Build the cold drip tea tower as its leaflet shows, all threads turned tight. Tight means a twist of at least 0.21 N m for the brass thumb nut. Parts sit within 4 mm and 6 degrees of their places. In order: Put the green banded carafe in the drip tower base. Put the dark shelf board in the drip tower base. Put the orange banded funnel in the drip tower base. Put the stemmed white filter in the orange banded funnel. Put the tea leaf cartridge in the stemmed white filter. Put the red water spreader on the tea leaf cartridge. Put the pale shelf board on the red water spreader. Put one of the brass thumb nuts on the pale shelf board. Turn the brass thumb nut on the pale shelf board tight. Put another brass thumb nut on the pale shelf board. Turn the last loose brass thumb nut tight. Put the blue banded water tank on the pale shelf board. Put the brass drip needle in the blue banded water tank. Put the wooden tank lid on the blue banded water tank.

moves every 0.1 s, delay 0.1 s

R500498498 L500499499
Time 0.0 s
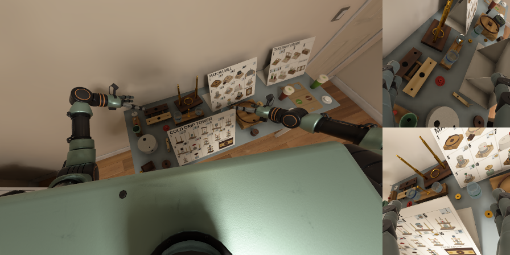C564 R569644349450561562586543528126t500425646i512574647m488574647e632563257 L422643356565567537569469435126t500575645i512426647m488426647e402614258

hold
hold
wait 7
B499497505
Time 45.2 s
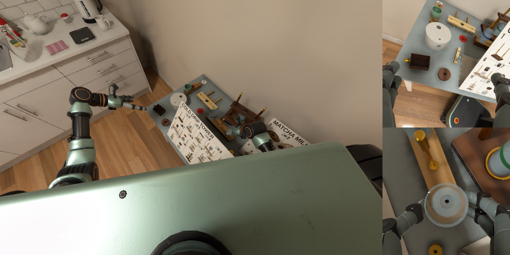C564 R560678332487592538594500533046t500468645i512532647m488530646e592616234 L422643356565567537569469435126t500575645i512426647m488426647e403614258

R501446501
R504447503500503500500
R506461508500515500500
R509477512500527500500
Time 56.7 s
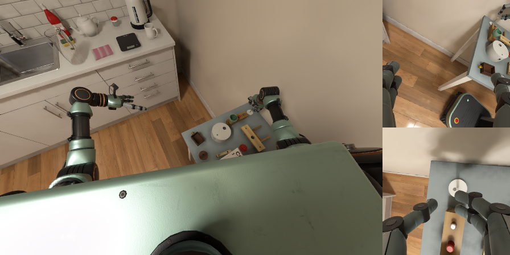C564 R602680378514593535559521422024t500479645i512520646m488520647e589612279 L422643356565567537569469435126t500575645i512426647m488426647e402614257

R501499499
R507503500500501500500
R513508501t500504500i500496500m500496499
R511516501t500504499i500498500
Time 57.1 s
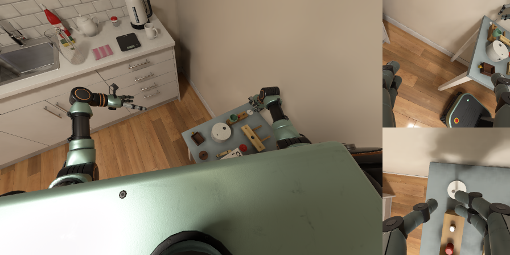C564 R604682379514593535559520422024t500479645i512520646m488520647e589612280 L422643356565567537569469435126t500575645i512426647m488426647e403614257

R504522499t500503500i500498500m500497500
R500521499t500504499i500498499m500497499
R499516499t500508497i500494498m500494498
R500507499t500499500i500499500m500501500
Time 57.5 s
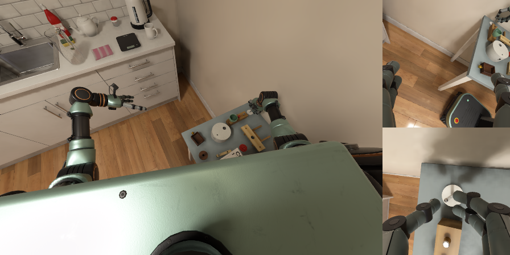C564 R606691379514593535559520422013t500485644i512516645m488515646e586612283 L422643356565567537569469435126t500575645i512426647m488426647e402614257

Rm500502501
R500499498
Rt500498501i500501501
Rt500503501i500497501m500496500
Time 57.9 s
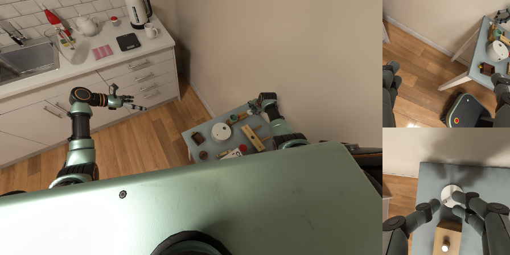C564 R606691379514593535559521422017t500482645i512516646m488516647e586612284 L422643356565567537569469435126t500575645i512426647m488426647e402614257

Ri500496500m500495500
Rt500505500i500495500m500495500
Rt500506500i500495500m500495500
Rt500505500i500495500m500495500
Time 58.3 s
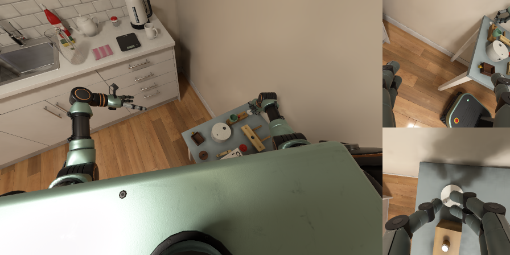C564 R606691379514593535559521422008t500487646i512512647m488512647e586612284 L422643356565567537569469435126t500575645i512426647m488426647e402614257

R500499499t500505500i500495500m500495500
Rt500505500i500495500m500495500
Rt500502499i500499499m500499499
Rt500504498i500497498m500498499
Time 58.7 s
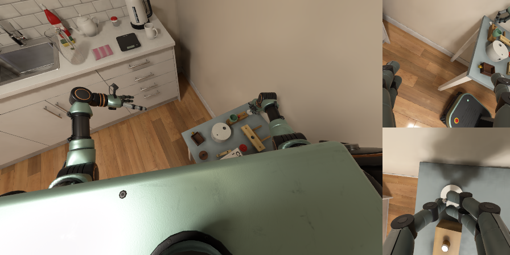C564 R606691379514593535559521422000t500492646i512508647m488506647e586612284 L422643356565567537569469435126t500575645i512426647m488426647e402614257

Rt500507496i500494497m500496498
Ri500493497m500496498
R500497499t500507497i500492497m500496498
R500489499
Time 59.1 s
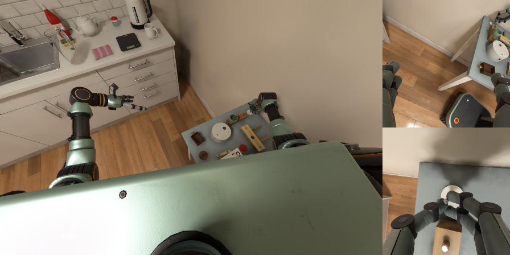C564 R606691379514593535559521422000t500494644i512509647m488504645e586612284 L422643356565567537569469435126t500575645i512426647m488426647e402614257

R500480499t500506498
R500470499
R500464499i500491497
R500457499
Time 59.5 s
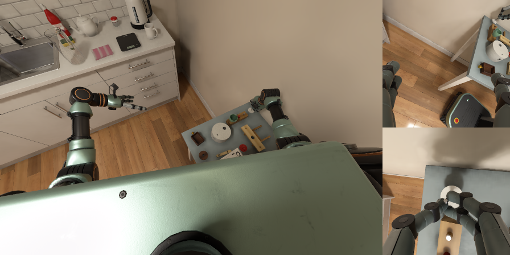C564 R606683379514593535559521422000t500494645i512509647m488503645e588611281 L422643356565567537569469435126t500575645i512426647m488426647e402614257

R500450499
R500444498
R498444495
R496444488
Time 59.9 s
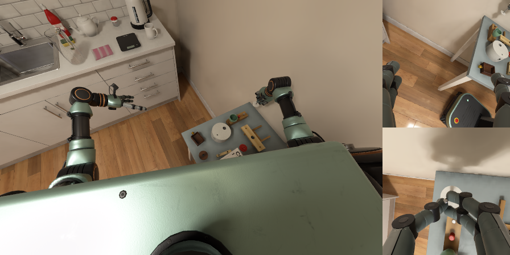C564 R606659378514593535559521422000t500494645i512508647m488503645e598607278 L422643356565567537569469435126t500575645i512426647m488426647e402614257

R494448480500499500500
R492456475500498500500
R491464473500498500500
R492473476500498500500
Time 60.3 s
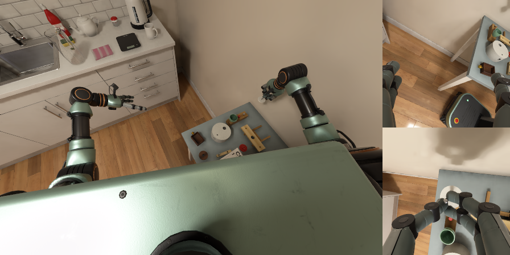C564 R603643371514592536560521423000t500494645i512508647m488503645e608601273 L422643356565567537569469435126t500575645i512426647m488426647e402614257

R494480482
R497489490
hold
hold
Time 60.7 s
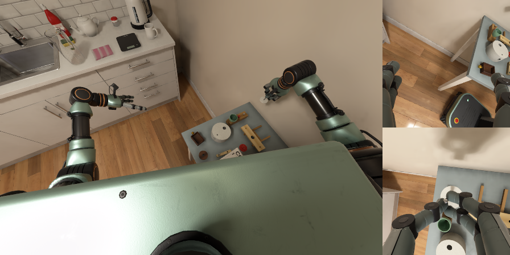C564 R601636365514592536561521424000t500494645i512508647m488503645e617592268 L422643356565567537569469435126t500575645i512426647m488426647e402614258

R500499499i500490496m500496499
R500498498
R500493498e498497501 L499494498e500495501
R500486498e498489501 L499486498e500486501
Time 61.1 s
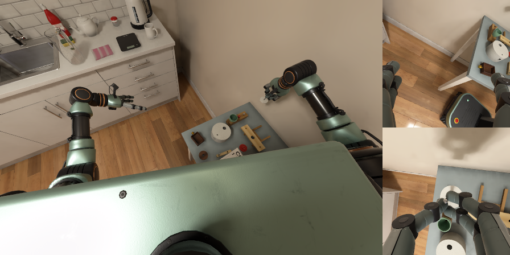C564 R601636365513592536561521424000t500494645i512508647m488503645e617592268 L422643356565567537569469435126t500575645i512426647m488426647e402614257

R499477499e498482501 L500478499e500479502
R499473498e499478502 L500473499e500476502
R500472498e500477502 L500472499e500477502
R500474499e499478502 L499474499e499477502
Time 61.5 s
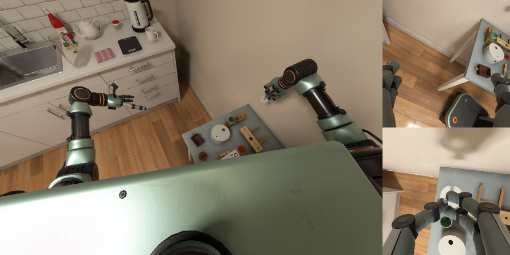C564 R601635365513592536561521424000t500494645i512508647m488503645e617593269 L422642356565567537569469435126t500575645i512426647m488426647e402615258

R500480499e497483501 L500481499e501479501
Re495490500 L500489499e502484501
hold
hold
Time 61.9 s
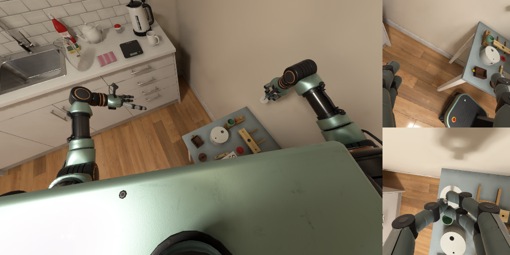C564 R601636365513592536561521424000t500494645i512508647m488503645e617593269 L422643356565567537569469435126t500575645i512426647m488426647e402615258

R500498498
hold
hold
L499499498 B496501493
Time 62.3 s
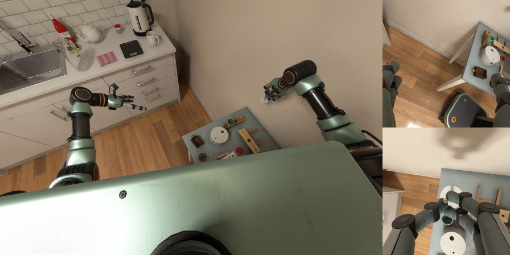C564 R601636365513592536561521424000t500494645i512508647m488503645e617592268 L422643356565567537569469435126t500575645i512426647m488426647e402614257

B487502480
B477504463
B468505449
B461507436
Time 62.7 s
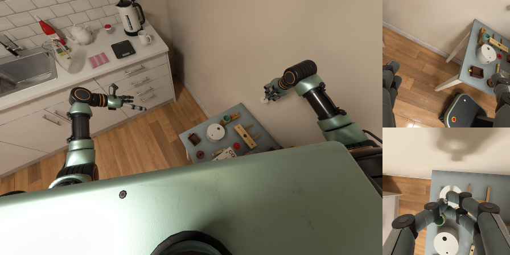C565 R601636363514593535561520423000t500494645i512508647m488502645e617591269 L422643355565567536569469435126t500575645i512426647m488426647e402614254

B456508429
B455509428
B456508430
R496499502 B461508436
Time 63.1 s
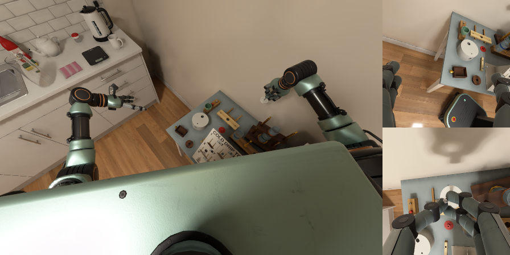C564 R601636365513592536561521424000t500494645i512508647m488502645e615592274 L421642356565567537569469435126t500575645i512426647m488426647e400614258

B469506448
B478504463
B489502481
hold
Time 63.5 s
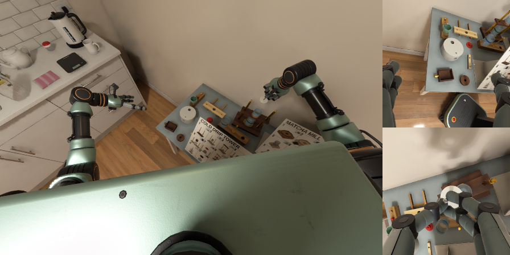C564 R601636366513592536561521424000t500494645i512508647m488502645e616593271 L422642357565567537569469434126t500575645i512426647m488426647e402614260

hold
hold
hold
hold
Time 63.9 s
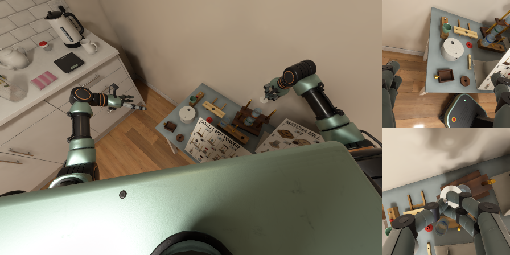C564 R601636365513593535561520424000t500494645i512508647m488502645e617592267 L422643356565567537569469435126t500575645i512426647m488426647e403614256

hold
hold
hold
Ri500490495
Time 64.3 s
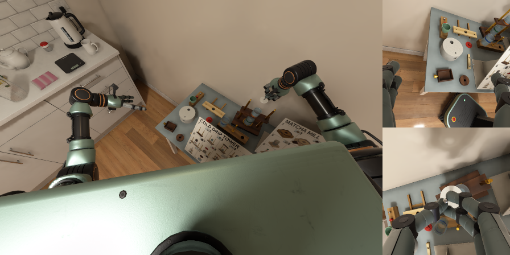C564 R601636365513592536561521424000t500494645i512508647m488502645e617592269 L422643356565567537569469435126t500575645i512426647m488426647e402614258

hold
R499501497
R499509494
R498519492500499500500
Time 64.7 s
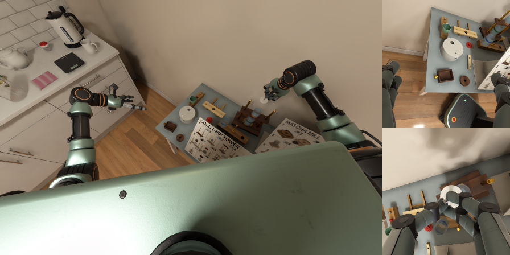C564 R601637364513592536561521424000t500494645i512507647m488502645e617592268 L422643356565567537569469435126t500575645i512426647m488426647e402614257

R496528491
R495531490500499500500
R496530491500499500500
R497526491500499500500
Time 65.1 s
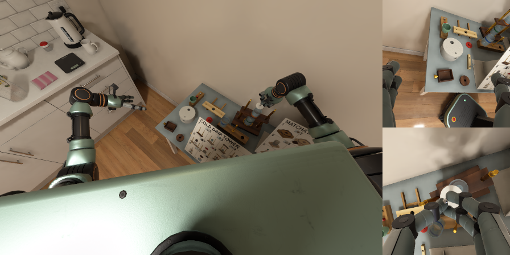C564 R599648361513593535562520424000t500494645i512507647m488502645e614597264 L422643356565567537569469435126t500575645i512426647m488426647e402614257

R497521492500499500500
R497516494500499500500
R498507497
R499502498
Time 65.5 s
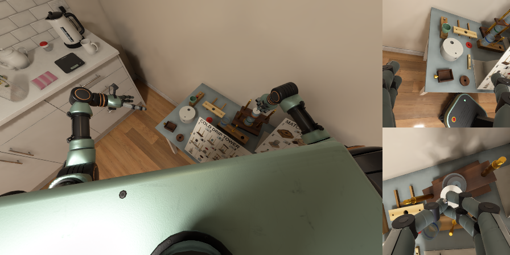C564 R598657359512593535563520425000t500494645i512507647m488502645e610602261 L422643356565567537569469435126t500575645i512426647m488426647e402614258

hold
hold
R506500503
R511502506499500499500
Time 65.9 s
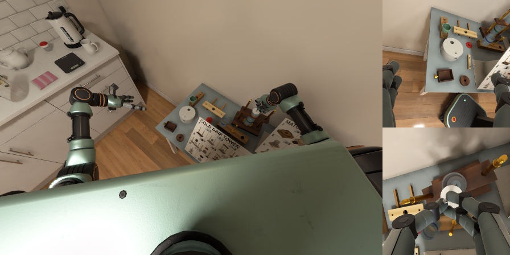C564 R599657360512593535563520425000t500494645i512507647m488502645e610602261 L422643356565567537569469435126t500575645i512426647m488426647e402614257

R512503508
R509503506499500499500
R505501503499500499500
hold
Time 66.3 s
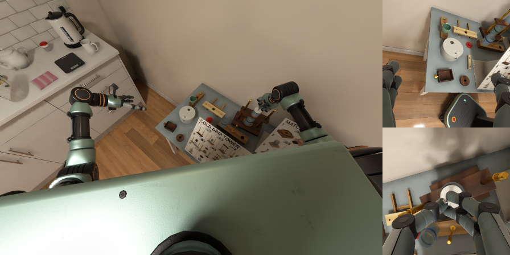C564 R603659362513593534563518425000t500494645i512507647m488502645e609603263 L422643356565567537569469435126t500575645i512426647m488426647e402614257

hold
hold
hold
hold
R500500499501500499500
